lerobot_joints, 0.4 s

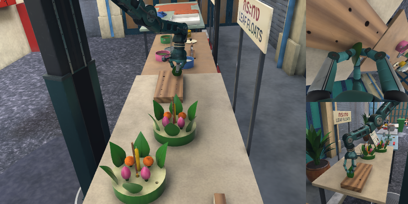R joints -69 40 32 -6 -87 -42, 224 473 84, -23 35 -91, -29 86 41, 12, tips 0 -13 153, 13 7 152, -13 7 152. Torso joints 839. Base. Camera 690 -760 629, -40 77 -50, 90 42 -8
{"j1.pos": -68.5, "j2.pos": 40.2, "j3.pos": 32.1, "j4.pos": -6.3, "j5.pos": -87.5, "j6.pos": -42.3, "grip.pos": 8, "thumb_x.pos": 0.0, "thumb_y.pos": -12.9, "thumb_z.pos": 152.5, "index_x.pos": 12.6, "index_y.pos": 7.2, "index_z.pos": 152.1, "middle_x.pos": -12.8, "middle_y.pos": 7.4, "middle_z.pos": 151.9, "t1.pos": 839.4, "forward.pos": 0.0, "left.pos": 0.0, "turn_left.pos": 0.0}

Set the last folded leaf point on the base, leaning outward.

{"j1.pos": -67.7, "j2.pos": 35.3, "j3.pos": 49.5, "j4.pos": -5.6, "j5.pos": -100.0, "j6.pos": -43.0, "grip.pos": 0, "thumb_x.pos": 0.0, "thumb_y.pos": -2.3, "thumb_z.pos": 147.2, "index_x.pos": 4.8, "index_y.pos": 2.4, "index_z.pos": 146.6, "middle_x.pos": -5.2, "middle_y.pos": 2.5, "middle_z.pos": 147.4, "t1.pos": 839.4, "forward.pos": 0.0, "left.pos": 0.0, "turn_left.pos": 0.0}
